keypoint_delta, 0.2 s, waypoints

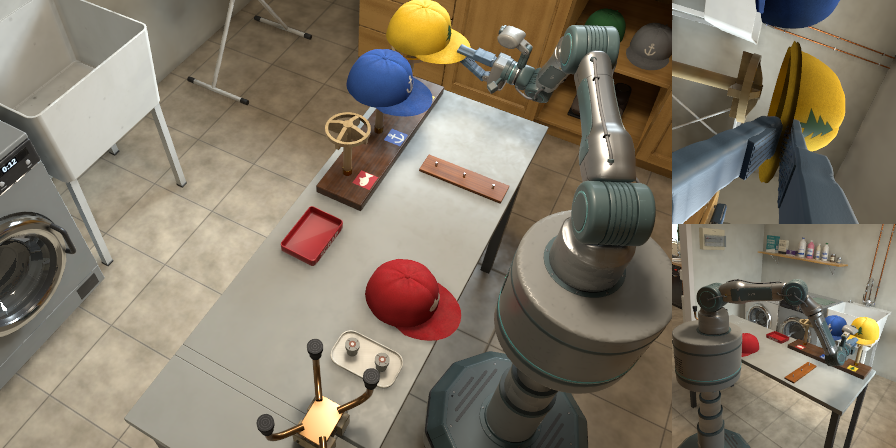R 362 1165 1518, -86 -9 50, 8 -100 -4, 4. Base. Camera 1422, 0 80 61, 100 0 0

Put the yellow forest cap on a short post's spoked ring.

R490561510500494500500502500 B501499500
